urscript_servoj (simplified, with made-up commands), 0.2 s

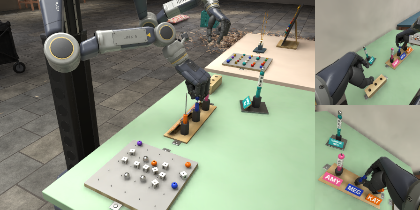R joints 27 36 -78 84 10 -63 58, 523 -22 89, 0 14 -99, 100 2 0, 5, tips 15 31 124, 16 59 126, 6 43 73, -10 40 64, -21 39 58. L joints 68 24 -35 95 62 -92 -31, 451 302 205, 1 -41 -91, -93 33 -15, 18, tips 15 -23 124, 15 -71 126, 6 -43 74, -10 -40 66, -21 -39 59. Torso joints 705. Base. Camera 824 -792 487, -45 76 -47, 86 51 0
right: servoj([0.4668, 0.6250, -1.3660, 1.4622, 0.1663, -1.0985, 1.0071])
right: rq_move(242)
right: set_thumb([0.015, 0.031, 0.124])
right: set_index([0.016, 0.059, 0.126])
right: set_middle([0.006, 0.043, 0.073])
right: set_ring([-0.010, 0.040, 0.064])
right: set_little([-0.021, 0.039, 0.058])
left: servoj([1.1787, 0.4178, -0.6144, 1.6526, 1.0805, -1.6018, -0.5324])
left: rq_move(206)
left: set_thumb([0.015, -0.023, 0.124])
left: set_index([0.015, -0.071, 0.126])
left: set_middle([0.006, -0.043, 0.074])
left: set_ring([-0.010, -0.040, 0.066])
left: set_little([-0.021, -0.039, 0.059])
set_torso([0.705])
set_base([0.000, 0.000, 0.0000])

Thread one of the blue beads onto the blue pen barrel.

right: servoj([0.4704, 0.6087, -1.3715, 1.4423, 0.1498, -1.0716, 1.0079])
right: rq_move(249)
right: set_thumb([0.015, 0.032, 0.124])
right: set_index([0.016, 0.057, 0.125])
right: set_middle([0.006, 0.043, 0.072])
left: rq_move(207)
left: set_index([0.015, -0.070, 0.125])
left: set_little([-0.021, -0.039, 0.060])
